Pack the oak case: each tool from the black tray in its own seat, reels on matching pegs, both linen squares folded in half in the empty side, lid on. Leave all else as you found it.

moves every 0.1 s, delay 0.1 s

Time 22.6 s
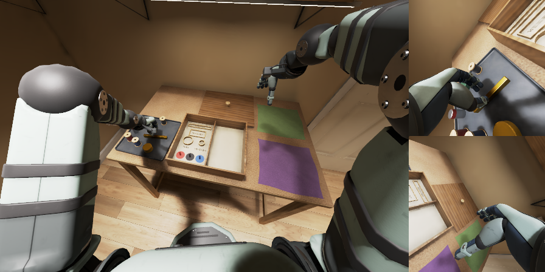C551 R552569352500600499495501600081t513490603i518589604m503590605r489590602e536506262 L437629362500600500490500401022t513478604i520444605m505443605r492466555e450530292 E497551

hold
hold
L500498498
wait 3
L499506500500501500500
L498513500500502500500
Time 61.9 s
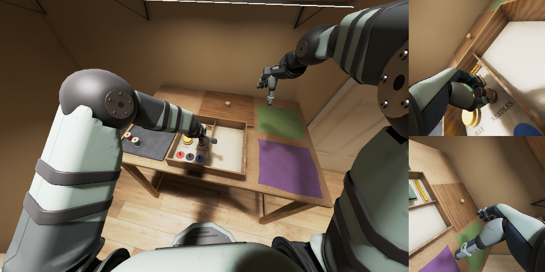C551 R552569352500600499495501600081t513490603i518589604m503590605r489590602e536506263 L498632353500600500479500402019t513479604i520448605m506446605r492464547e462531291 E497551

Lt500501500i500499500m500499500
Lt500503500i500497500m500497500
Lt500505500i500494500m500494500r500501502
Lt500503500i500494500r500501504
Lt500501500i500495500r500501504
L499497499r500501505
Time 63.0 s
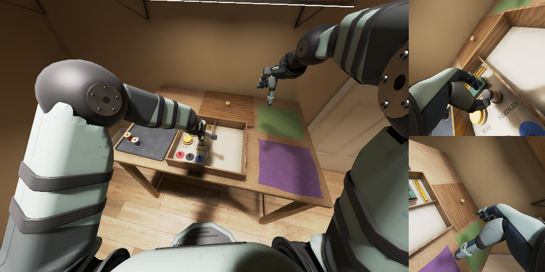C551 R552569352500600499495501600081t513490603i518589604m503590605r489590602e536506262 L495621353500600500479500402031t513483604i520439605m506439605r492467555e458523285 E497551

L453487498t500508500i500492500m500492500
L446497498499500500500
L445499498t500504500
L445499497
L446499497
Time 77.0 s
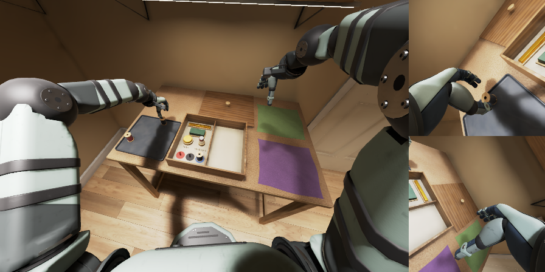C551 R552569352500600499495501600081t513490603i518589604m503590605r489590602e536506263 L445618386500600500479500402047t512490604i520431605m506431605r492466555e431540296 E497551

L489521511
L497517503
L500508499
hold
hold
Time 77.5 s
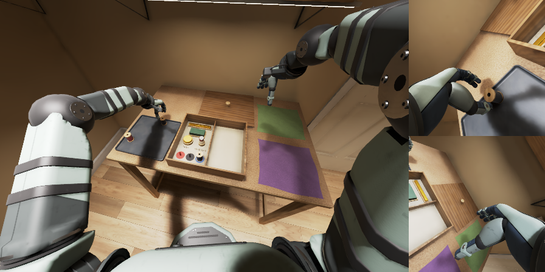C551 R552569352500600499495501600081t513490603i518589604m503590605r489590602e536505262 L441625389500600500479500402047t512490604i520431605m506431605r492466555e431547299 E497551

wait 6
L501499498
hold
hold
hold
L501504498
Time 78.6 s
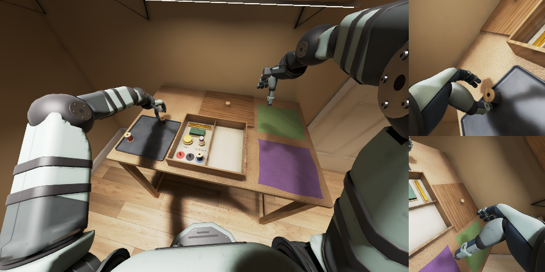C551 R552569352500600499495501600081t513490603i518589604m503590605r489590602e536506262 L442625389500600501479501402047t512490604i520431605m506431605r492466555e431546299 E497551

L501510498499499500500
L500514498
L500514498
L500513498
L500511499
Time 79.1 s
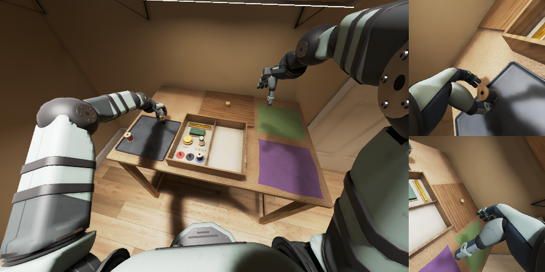C551 R552569352500600499495501600081t513490603i518589604m503590605r489590602e536506262 L442631388500600499480499402047t512490604i520431605m506431605r492466555e431549300 E497551

L501506499
hold
hold
Lt500497500i500502500m500502500
Lt500494500i500505500m500505500
hold
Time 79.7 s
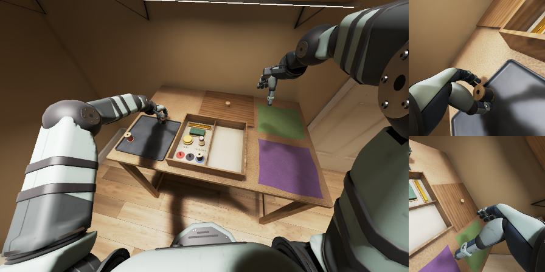C551 R552569352500600499495501600081t513490603i518589604m503590605r489590602e536506262 L442633388500600500480500402045t512489604i520431605m506432605r492466555e431551301 E497551

Lt500495500i500505500m500505500
Lt500496500i500505500m500505500
Lt500496500i500505500m500505500
Lt500496500i500505500m500505500
Lt500496500i500505500m500505500
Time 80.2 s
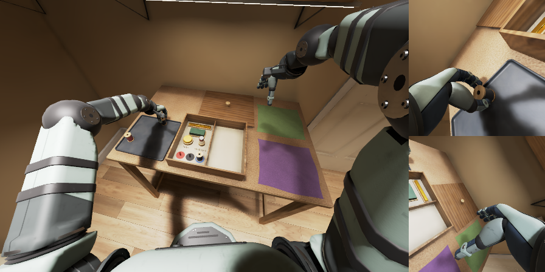C551 R552569352500600499495501600081t513490603i518589604m503590605r489590602e536506262 L442633388500600500480500402030t513482605i520439605m506440605r492466555e431551301 E497551

Lt500498500i500505500m500501500
Lt500501500i500505500
Li499505500m500499500
Lt500492499i499502500m500504499
Lt501485497i499503499m499507498r500500498
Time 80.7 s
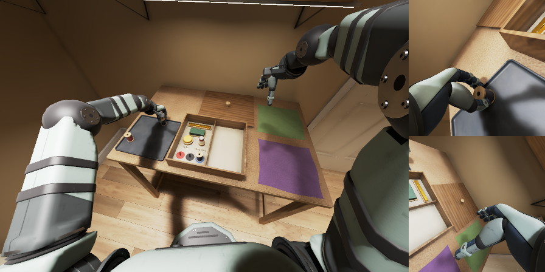C551 R552569352500600499495501600081t513490603i518589604m503590605r489590602e536506262 L442633388500600500480500402027t512483605i520446605m506441605r492466555e431551301 E497551

Lt501487497i500501499m499506498
L500497499t501488497i499503498r500500497
L500488499t501488497i499504499m500507498
L500475498i499505499r500500498
L500460498t500489497r500500498
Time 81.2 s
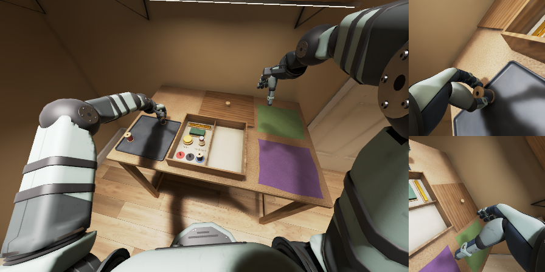C551 R552570352500600499495501600081t513490603i518589604m503590605r489590602e536506262 L442630388500600500480500402024t513479604i520444605m505441605r492466552e431550300 E497551

L502451495t500488497m500508497r500500498
L511454484r500500498
L520467472r500500498
L528481462i499505498r500500498e501467479
L531493457t500487496m500508497r500499498
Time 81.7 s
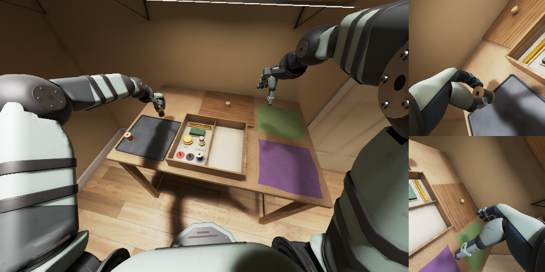C551 R552569352500600499495501600081t513490603i518589604m503590605r489590602e536506262 L449610379500600500480500402023t513479604i520445605m505442605r492466549e432530290 E497551

L533499455
L533500455t500484496i500506499m500509497
L533500455r500499499
L533500455
L533500455500500501500i499506498
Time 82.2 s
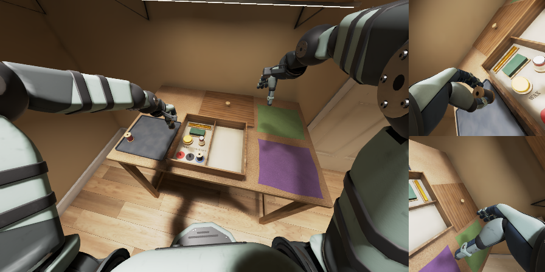C551 R552570352500600499495501600081t513490603i518589604m503590605r489590602e536506263 L465610358500600500479500402023t513479604i520445605m505442605r492465547e434520282 E497551

L532500456
L532501456
L530506459
L521519470
L512532483
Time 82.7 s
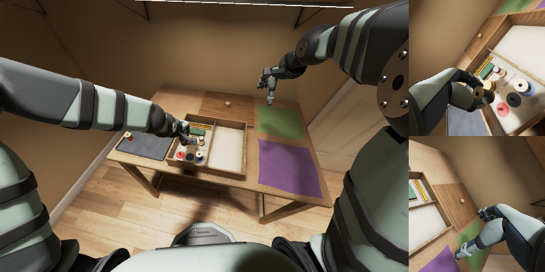C551 R552569352500600499495501600081t513490603i518589604m503590605r489590602e536506263 L482611336500600500479500402023t512479604i520446605m505442605r492464547e444512274 E497551

L505534493
L501527498
L499514499
hold
L500499498
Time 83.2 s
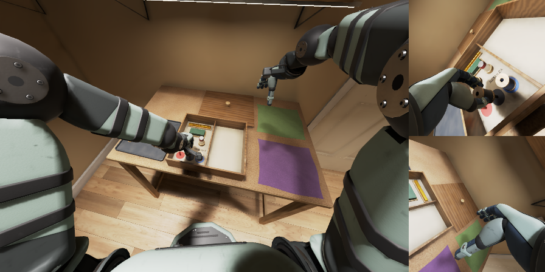C551 R552570352500600499495501600081t513490603i518589604m503590605r489590602e536506263 L484625333500600500479500402023t512479604i520446605m505442605r492464547e450518281 E497551

hold
hold
hold
hold
hold
hold
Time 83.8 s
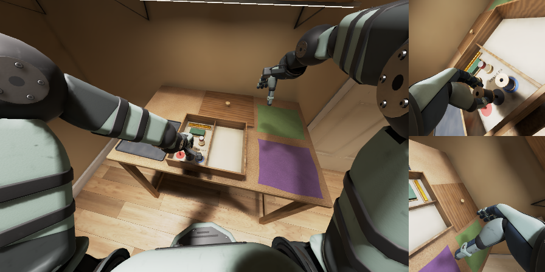C551 R552570352500600499495501600081t513490603i518589604m503590605r489590602e536506263 L484625333500600500479500402023t512479604i520446605m505442605r492464547e450518281 E497551

L501501500
L503502501
L503504501
L501504500
L500505500
L500505500
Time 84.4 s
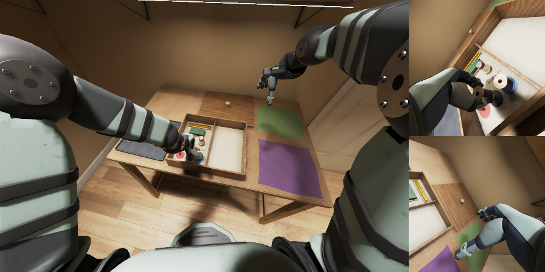C551 R552570352500600499495501600081t513490603i518589604m503590605r489590602e536506263 L485626334500600500479500402023t512479604i520446605m505442605r492464547e451519282 E497551

L500505499
L500505499
L500505499
L500505500
L500505500
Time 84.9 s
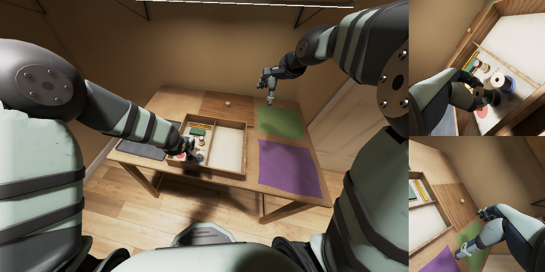C551 R552570352500600499495501600081t513490603i518589604m503590605r489590602e536506263 L485629334500600500479500402023t512479604i520446605m505442605r492464547e452521284 E497551

L500505499
L500505499
L499505500
L499505500
L500504500
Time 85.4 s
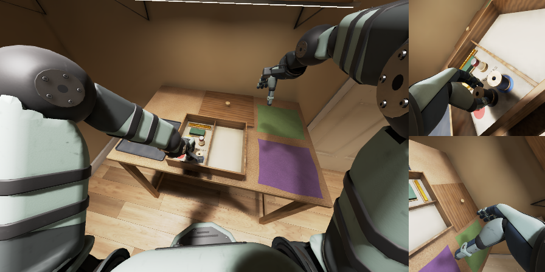C551 R552570352500600499495501600081t513490603i518589604m503590605r489590602e536506263 L485632334500600500479499402023t512479604i520446605m505442605r492464547e453523286 E497551

L500503500
hold
hold
L500500500
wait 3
Lt500486496i499504499m500507498
Lt500494499i500502500m500503499
Lt500501500i500499500m500499500
hold
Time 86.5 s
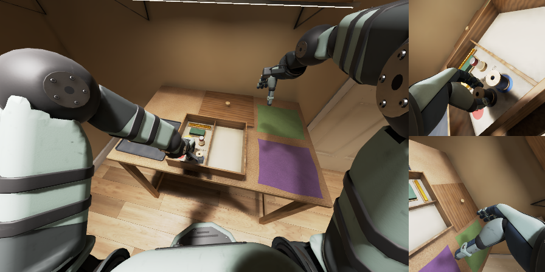C551 R552570353500600499495501600081t513490603i518589604m503590605r489590602e536506263 L485633334500600500479500402024t512481605i520446605m505442605r492464547e453524287 E497551

Li500499500m500499500
Lt500500499i500498500m500499500
Lt500501500i500497500m500497500
Lt500505500i500493500m500494500r500501502
Lt500506500i500492500r500501504
Lt500504500r500501505
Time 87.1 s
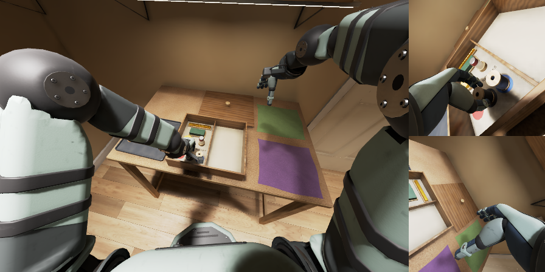C551 R552570352500600499495501600081t513490603i518589604m503590605r489590602e536506263 L485633334500600500479500402031t512484604i520442605m505439605r492464547e453524287 E497551

Lt500501500r500501505
Li500498500r500501504
L499498498i500499501r500501503
L499490498r500500502
L499479499
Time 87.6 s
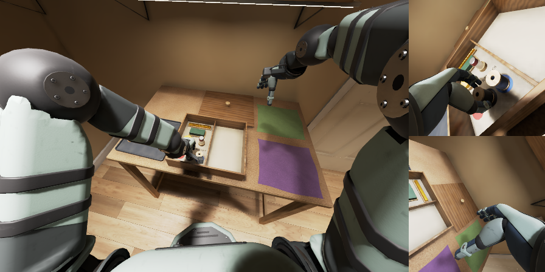C551 R552570352500600499495501600081t513490603i518589604m503590605r489590602e536506263 L485633334500600500479500402039t512487604i520435605m505435605r492466554e453524287 E497551

L495465501
L488457503i500499500m500499500
L473466507t500503500i500496500m500496500
L457483512
L448495515
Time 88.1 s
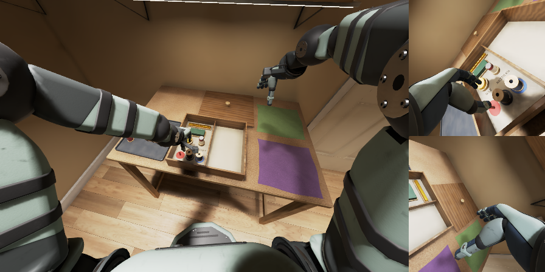C551 R552569352500600499495501600081t513490603i518589604m503590605r489590602e536506263 L477616336500600500479500402042t512488605i520433606m505433605r492466555e440514277 E497551

L447499516
L446499516m500499500
L447499515500500499500
L447499515
L446499515
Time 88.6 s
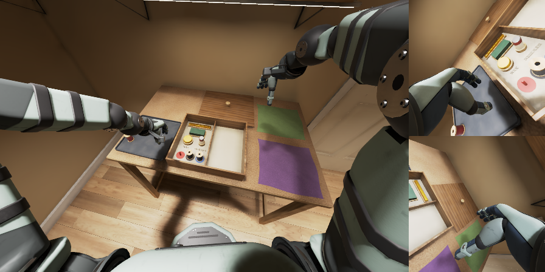C551 R552570352500600499495501600081t513490603i518589604m503590605r489590602e536506263 L452616344500600500479500402046t512490604i520431606m505431605r492466555e424517274 E497551

L448499515
L448499516
L448499516
L447499516
L451505515
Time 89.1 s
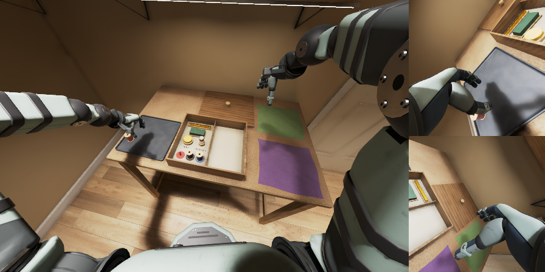C551 R552569352500600499495501600081t513490603i518589604m503590605r489590602e536506263 L423616353500600500479500402046t512490604i520431606m505431605r492466555e410524273 E497551

L456512513
L470518508
L487521504
L498516500
hold
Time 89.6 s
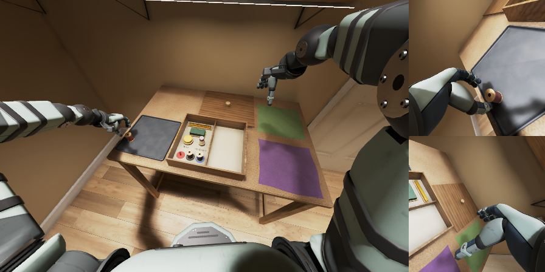C551 R552569352500600499495501600081t513490603i518589604m503590605r489590602e537506263 L404625358500600499479499402046t512490604i520431606m505431605r492466555e403534277 E497551

hold
hold
hold
hold
hold
hold
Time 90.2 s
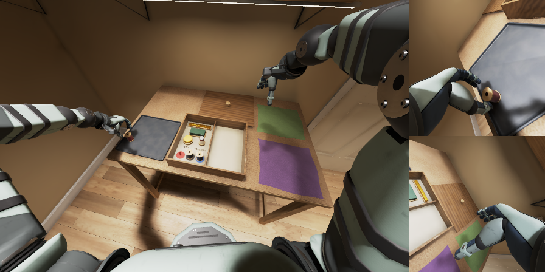C551 R552569352500600499495501600081t513490603i518589604m503590605r489590602e536506263 L404625358500600500480500402046t512490604i520431606m505431605r492466555e403534277 E497551

hold
hold
L501499500500501500500
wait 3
L500504500
L500510501501499500500
L500513501
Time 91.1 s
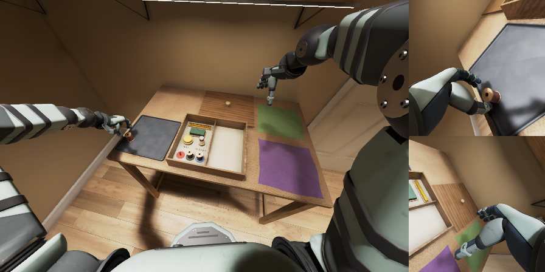C551 R552569352500600499495501600081t513490603i518589604m503590605r489590602e536506263 L404627359500600500479500402046t512490604i520431606m505431605r492466555e403536278 E497551

L500513500500500500500
L500512499
L501510499
L501506499
L501501499
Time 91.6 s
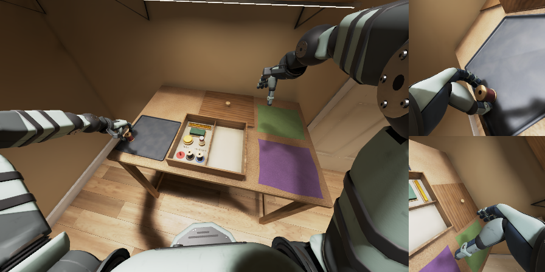C551 R552569352500600499495501600081t513490603i518589604m503590605r489590602e536506263 L404633359500600500479500402046t512490604i520431606m505431605r492466555e403539280 E497551

hold
Lt500498500i500502500m500501500
Lt500495500i500505500m500505500
hold
Lt500495500i500505500m500505500
Lt500496500i500506500m500505500
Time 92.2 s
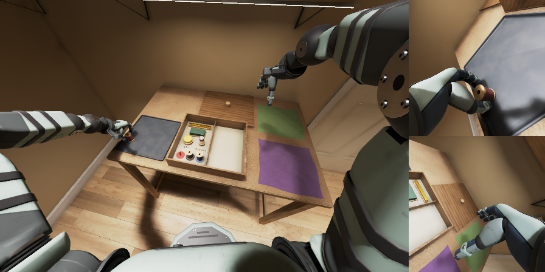C551 R552569352500600499495501600081t513490603i518589604m503590605r489590602e536506263 L404633359500600500479500402038t512486605i520436606m505435605r492466555e403540281 E497551

Lt500496500i500506500m500505500
Lt500496500i500506500m500505500
Lt500496500i500507500m500505500
Lt500495500i500504500m500505500
Lt501500500i500501499m500505500
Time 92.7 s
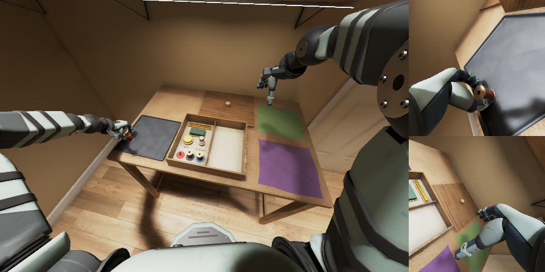C551 R552569352500600499495501600081t513490603i518589604m503590605r489590602e536506263 L404633359500600500479500402028t512482605i520442606m505441605r492466555e403540281 E497551

Lt501495499i499504499m500501500
Lt501488497i499507498m500503498r500500498
Lt501482496i499509498m500505498
Lt501486497i499508498m500504498r500500497
L501497499i499509498m500505498
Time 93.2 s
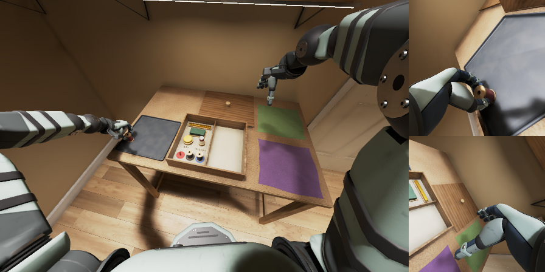C551 R552569352500600499495501600081t513490603i518589604m503590605r489590602e536506263 L404633359500600500479500402025t512481604i521444606m505443605r492466553e403540281 E497551

L501487499t501487497m500506498r500500498e498496495
L501474499t501486497i498509498r500500498
L502458498r500500498
L505450497r500500498
L519454493t502485496r500500498
